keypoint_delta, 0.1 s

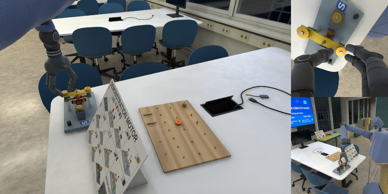R -401 500 811, 0 100 1, -71 0 -70, 31, tips 0 -27 176, 15 26 178, -15 26 178. Base. Camera 650, 0 56 83, 100 1 0

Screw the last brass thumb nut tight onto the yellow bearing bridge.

R499500501480500511516500488t500500500i500500500m500501500 B500500500
